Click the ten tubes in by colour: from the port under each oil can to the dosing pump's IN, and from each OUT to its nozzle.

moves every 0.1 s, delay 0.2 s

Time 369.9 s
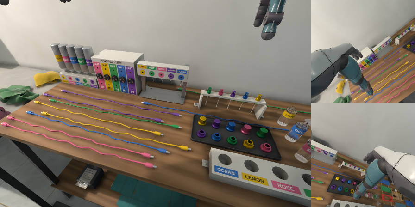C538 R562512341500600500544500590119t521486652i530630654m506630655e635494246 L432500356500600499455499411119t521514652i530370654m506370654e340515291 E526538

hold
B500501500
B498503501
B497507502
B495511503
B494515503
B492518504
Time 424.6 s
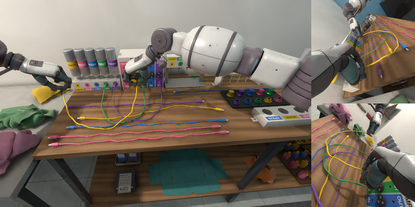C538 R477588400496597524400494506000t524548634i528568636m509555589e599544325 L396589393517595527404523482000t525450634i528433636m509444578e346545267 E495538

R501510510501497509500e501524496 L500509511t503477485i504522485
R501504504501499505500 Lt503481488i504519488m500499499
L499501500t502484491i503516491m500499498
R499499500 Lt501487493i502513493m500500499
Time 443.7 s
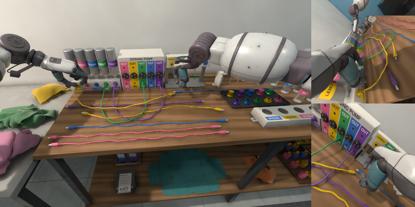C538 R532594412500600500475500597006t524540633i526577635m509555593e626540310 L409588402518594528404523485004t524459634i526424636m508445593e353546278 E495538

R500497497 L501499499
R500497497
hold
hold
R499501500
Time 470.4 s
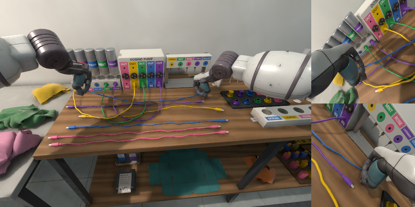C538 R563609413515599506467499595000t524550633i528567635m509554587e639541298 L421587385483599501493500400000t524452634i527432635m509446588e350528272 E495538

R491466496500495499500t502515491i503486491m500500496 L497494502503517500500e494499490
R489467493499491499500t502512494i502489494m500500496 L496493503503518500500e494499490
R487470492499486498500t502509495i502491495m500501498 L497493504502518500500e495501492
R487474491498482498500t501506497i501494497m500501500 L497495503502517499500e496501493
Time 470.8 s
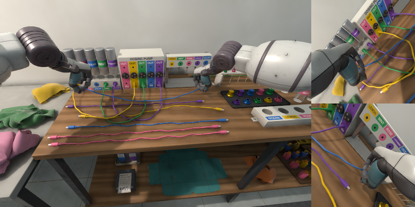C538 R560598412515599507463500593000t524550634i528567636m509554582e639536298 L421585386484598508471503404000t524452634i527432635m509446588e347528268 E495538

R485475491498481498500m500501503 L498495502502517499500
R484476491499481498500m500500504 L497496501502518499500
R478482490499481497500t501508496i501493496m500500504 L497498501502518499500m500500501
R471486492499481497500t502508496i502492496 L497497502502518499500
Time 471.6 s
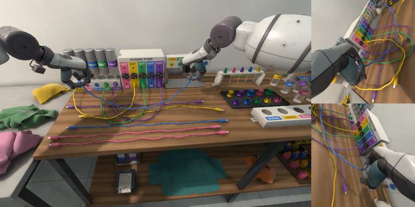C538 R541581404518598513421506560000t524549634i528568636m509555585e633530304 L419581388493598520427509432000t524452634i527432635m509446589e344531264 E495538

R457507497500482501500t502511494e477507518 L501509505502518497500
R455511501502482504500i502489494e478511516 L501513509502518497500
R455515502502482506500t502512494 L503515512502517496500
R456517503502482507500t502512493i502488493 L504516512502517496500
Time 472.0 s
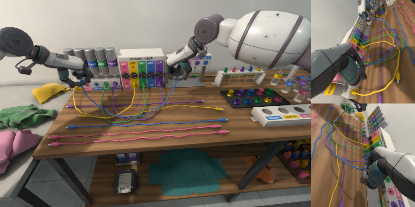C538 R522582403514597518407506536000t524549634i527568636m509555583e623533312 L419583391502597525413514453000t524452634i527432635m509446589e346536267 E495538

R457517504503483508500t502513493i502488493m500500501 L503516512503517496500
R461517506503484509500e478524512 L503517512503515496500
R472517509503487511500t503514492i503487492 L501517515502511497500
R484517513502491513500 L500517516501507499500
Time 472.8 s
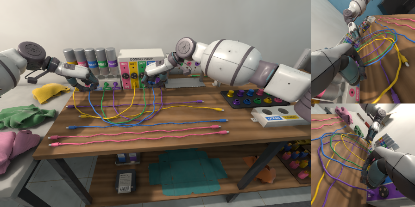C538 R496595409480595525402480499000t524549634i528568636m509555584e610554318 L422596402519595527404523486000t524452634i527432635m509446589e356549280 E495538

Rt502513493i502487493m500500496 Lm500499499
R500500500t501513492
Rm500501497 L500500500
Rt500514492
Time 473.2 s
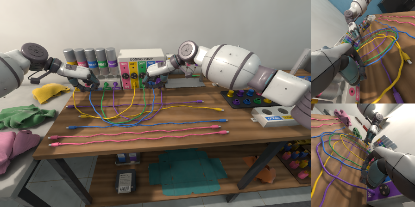C538 R496596410477594525403477498000t526550634i533566635m509555581e610556318 L421597403518595527404523486000t524452634i527432635m509446588e357549281 E495538

Ri494491494
Rm500500499
hold
Ri502488493
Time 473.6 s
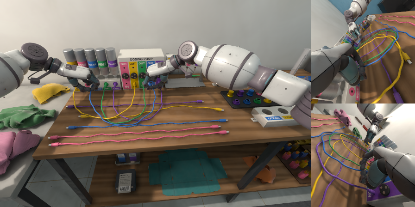C538 R496596410477594525403477498000t524549634i531566636m509556579e610556318 L421597403518595527404523486000t524452634i527432635m509445588e356549281 E495538

L500502502499500501500
L501504505498499504500
L501506508498498506500e507491510
L501506509497498507500e509490512
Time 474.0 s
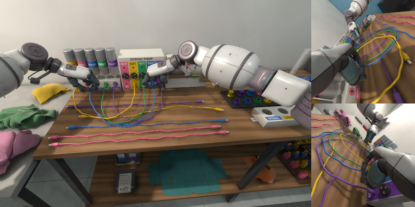C538 R496596410477594525403477498000t525549635i534566636m509556579e610556318 L421597403517595526403522485000t524452634i527432635m509445588e358549282 E495538

L501508509497498507500e509492510
L501509510498497506500
L500508510499498504500
L500505508499499502500
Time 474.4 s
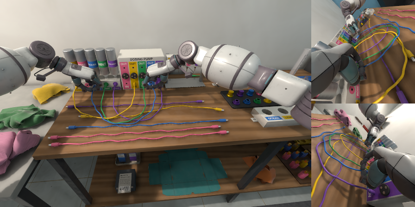C538 R496596410477594525403477498000t526549635i535566635m509556579e610556318 L421600407507597523402511482000t524452634i527432635m509445588e361546287 E495538

L500502507
L499500506
L500500505
L500500504
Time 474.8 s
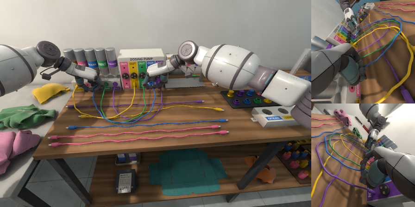C538 R496596410477594525403477498000t526549635i535566635m509556579e610556318 L421602410504598522402509480000t524452634i527432635m509445588e364546290 E495538

L500500504
L499500503
L499500502
hold
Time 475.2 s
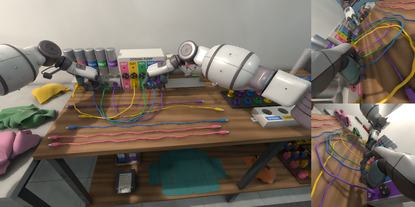C538 R496596410477594525403477498000t526549635i535566635m509556579e610556318 L421602412504598522402509480000t525452634i527432635m509445588e365546291 E495538

L500500502
hold
hold
L499500502m500500501
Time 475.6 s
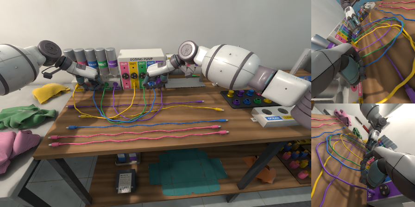C538 R496596410477594525403477498000t526549635i535566635m509556579e610556318 L421602412504598522402509480000t525452634i527432635m509445588e366546292 E495538

L499500504
L500501505
L500501505
hold
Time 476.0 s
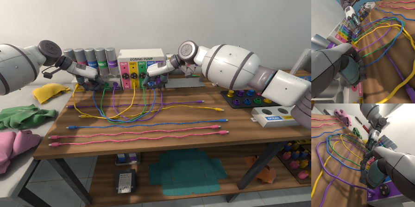C538 R496596410477594525403477498000t526549635i535566635m509556579e610556319 L421602413504597522402509480000t525452634i527432635m509445589e366546292 E495538

hold
hold
L500500504500501501500
L500500506500502502500
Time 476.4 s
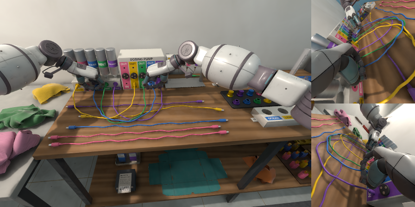C538 R496596410477594525403477498000t526549635i535566635m509556579e610556318 L421602414504597522402509480000t525452634i527432635m509445589e366546292 E495538

L500499507500503502500
L500500509499503501500
L499500510499503501500
L498501511500503501500
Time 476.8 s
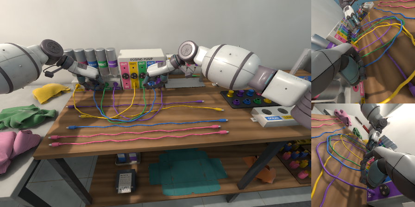C538 R496596410477594525403477498000t526549635i535566635m509556579e610556319 L421602415503598522402507483000t525452634i527432635m509445589e369546295 E495538

L499501511500502501500i501505498m500500499
L498500510500501501500t498494497i501506497
Lm500500498
Lt497493497i501507497
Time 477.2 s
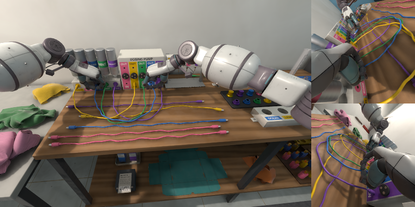C538 R496596410477594525403477498000t526549635i535566635m509556579e610556319 L421602416502598521401505487000t527452633i527431636m509445588e372546298 E495538

Li501508496
Lt497492496m500500499
L498500509500500500500
L497499508500501501500t498491496i502509495m500500498
L496498507500503502500
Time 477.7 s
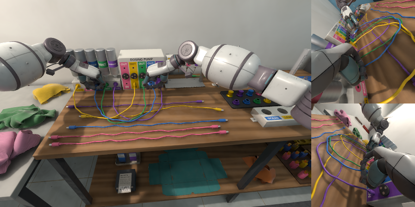C538 R496596410477594525403477498000t526549635i535566635m509556579e610556319 L421602416502598521401505488000t528452633i527431636m509445586e372546298 E495538

L497498509500503502500t498490495i502510494e510493510
L499499509499502502500
L498498508500501501500t498489495i501511494m500500499
hold
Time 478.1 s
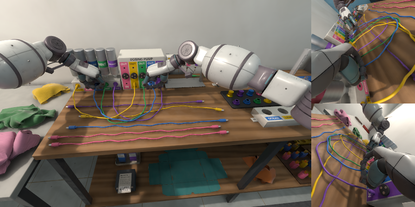C538 R496596410477594525403477498000t526549635i535566635m509556579e610556319 L420602417500598520400502492000t528452633i529431636m509445585e374544300 E495538

Lt498488494i501512493m500500498
L499499508
L499500508t499487494i502513493m500500498
hold
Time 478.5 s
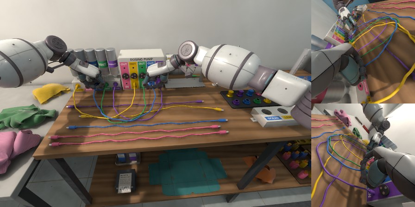C538 R496596410477594525403477498000t526549635i535566635m509556579e610556319 L420602417500598520400502493000t527452633i527431636m509445583e374545300 E495538

Lt499486493i503514492
hold
Lt499485492i503515491m500499499
hold
Lt499484491i502516490m500499498
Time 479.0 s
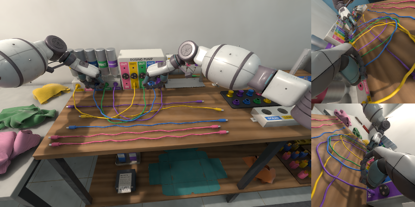C538 R496596410477594525403477498000t526549635i535566635m509556579e610556319 L420602417500598521400502493000t529451633i529431636m509445582e375544300 E495538

hold
Li504517490m500500499
R503502502499503500500 L500500505t499489494i503512493m500501502
R507501503499506500500 L501500501t498499498i501502497m500500507
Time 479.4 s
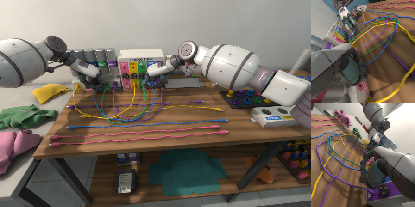C538 R496596410477594525403477498000t526549635i535566635m509556579e610556319 L420602417500598520400502493000t527452633i527431636m509444580e374545300 E495538

R512499504498511499500 L501501499t497506500i499495499m500503510
R516496503497515498500e515484494 L501501497t496507500i498493500m500501510
R518494503497517498500t501516491e516479494 L501500495t496506501i498493501
R518495503497517498500t501519489i496486491e515479494 L501499493t497505500i499497500
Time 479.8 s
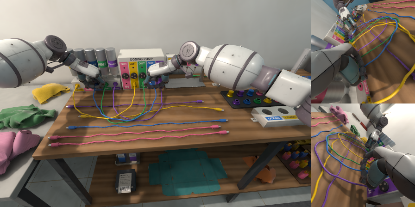C538 R500596411481595525403478511000t526549635i535566635m509556579e615552316 L421602416500598521400502493000t526455633i528429635m509446588e373544298 E495538

R518496504497517498500t502521487i497484490 L501498491t500501500
R518496504497517498500t503523485i499481487 L500495490t501499500i500501500
R518496504497518498500t506525483i504477484 L500490488
R518497504497518498500i505477484 L501483487t500501500i500499500e489489491
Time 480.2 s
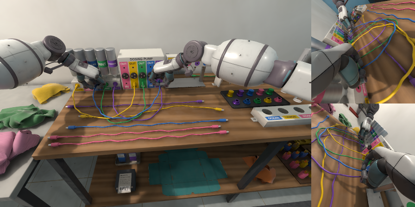C538 R508593413490596524408482535000t522550634i528567636m509556579e620544314 L421601413500598521400502493004t523460633i527424635m509446592e369544295 E495538

R518500504497517497500t506522486i504480487m500500499 L502475484t500501500
R518505503497517497500t506520488i504482489 L502471482
R518508503497517498500t505516490i503486491 L503481486500500498500
R518512503497518498500t504514492i502487493e503494498 L505492493501499496500
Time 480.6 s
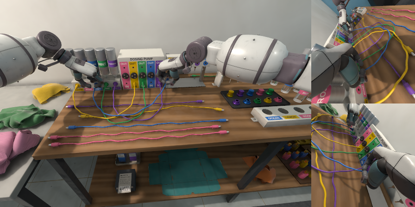C538 R516593414499598521420487558000t522550634i528567636m509556578e623539312 L421593407500598521400502492004t524460633i527424635m509446592e364539290 E495538

R518514504497518497500 L510498495501498493500
R518513504497517497500t505516491i503486492m500500501 L514498493502497491500
R518512503497517498500t504519489i501484490 L516497491503497490500
R519512503497517498500t505521486i502481487 L515496491503497490500
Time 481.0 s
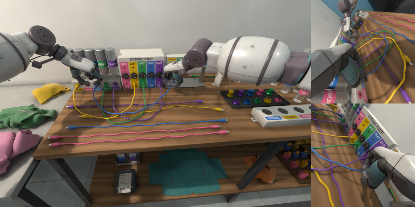C538 R524598415507599515438492578000t523549635i530566636m509556578e624538311 L425589403507597523401509490004t524460633i527424635m509446592e360541286 E495538

R518513503497516497500t507524484i505479485 L512497494503498492500e492506490
R516514503497515497500t507526483i505477484 L508499497502498494500e494503492
R511515502498511498500i505477483 L504500499
R506515501499506499500t507523485i505479486
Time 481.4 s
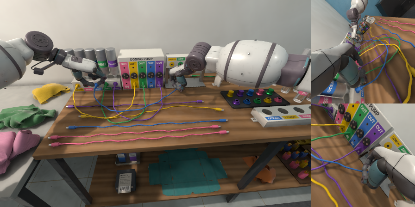C538 R532604416512599508458498591000t521550635i528567636m509556579e623539312 L431588400517595527403521487004t524460633i527424635m509446592e356544282 E495538

R502512500t506521487i504481488
R500509500t506519488i504483489m500500499
Rt505513491i503489492m500499502e499498501
Rt503500496i500501497m500499507
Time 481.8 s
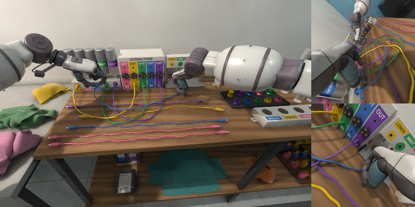C538 R535609416514599505466500594000t521550635i527567636m509556579e623541312 L432588400519594528404523486004t524460633i527424635m509446592e356544281 E495538

Rt503492498i499509499m500497511 L500500500
Rt501490499i496510500m500499510
Rt501490501i496510501m499501508
Rt500496501i498505501m499501505
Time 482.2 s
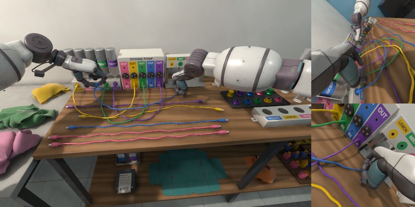C538 R535610416514599506465499594000t524546632i528571634m509553587e623541312 L432587400519594527404523486004t524460633i527424635m509446592e356544281 E495538

Ri498503501
Rt500501500m500500501
Ri499500501
R500500500
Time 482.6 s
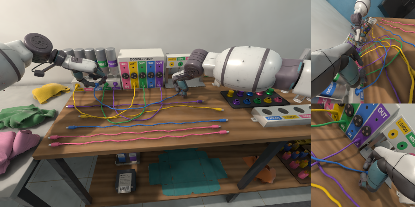C538 R535610416514599506465499594006t524539633i526578635m508554593e623541312 L432587400519594528404523486004t524460633i527424635m509446592e356544281 E495538

R500495500
R502489500
R510482499499500503500i500499499
R519478497498500505500
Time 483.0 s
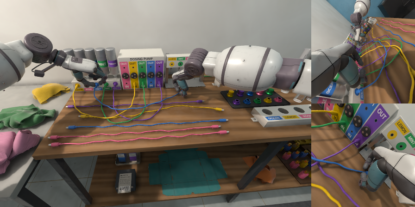C538 R535607416514599506465499594006t524540633i526578636m508554593e623540312 L432587400519594527404523486004t524460633i527424635m509446592e356544281 E495538

R527475495497500507500
R529476495497500508500i500499500e524492481
R527479496497500507500
R521484497498500506500
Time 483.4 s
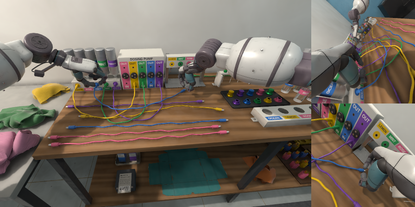C538 R544598414505600503465499594005t524540633i526577635m508554593e631537306 L432587400519594527404523486004t524460633i527424635m509446592e356544281 E495538

R511492498
R504498499499500501500
hold
hold
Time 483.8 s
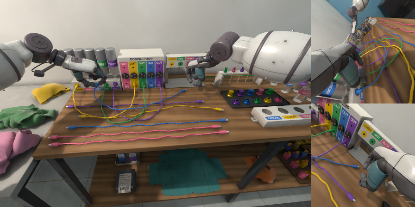C538 R550593413500600501465499594005t524540633i526577635m508554593e636536302 L432587400519594528404523486004t524460633i527424635m509446592e356544281 E495538

hold
hold
R494504501501496499500
R488509502502491497500
R482514503502488495500
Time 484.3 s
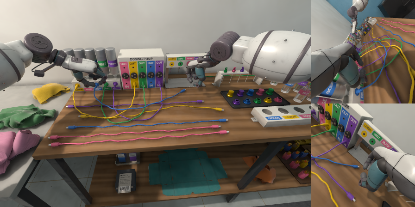C538 R550593413500600500465500594005t524540633i526577635m508554593e636536302 L432587400519594527404523486004t524460633i527424635m509446592e356544281 E495538

R478515503503485494500
R476516503504484494500e486503511
R479517503504484495500
R483517503503487496500
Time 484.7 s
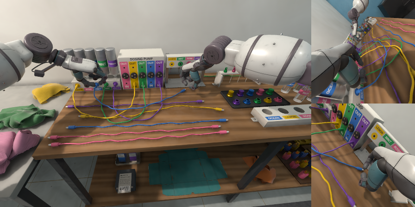C538 R542599415507600505447499585005t524540633i526577635m508554593e630539307 L432587400519594527404523486004t524460633i527424635m509446592e356544281 E495538

R488518503502491497500
R493516504
R498514504
R500511503500499500500
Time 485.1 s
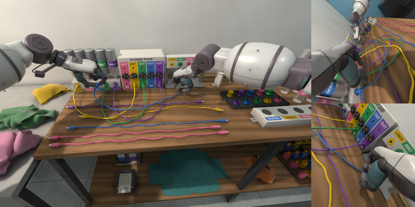C538 R536606416511599510434500575005t524540633i526577635m508554593e627542309 L432588400519594527404523486004t524460633i527424635m509446592e356545281 E495538

R500506502
R500504500
hold
R500503500
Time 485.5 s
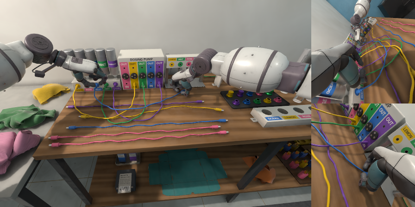C538 R535611418511599511433499574005t524540633i527576634m508554593e625544311 L432588400519594528404523486004t524460633i527424635m509446592e356545282 E495538

Rt500501500i500500501
Rt500504500i500496501
hold
Rt500504500
Rt500504500i500496501
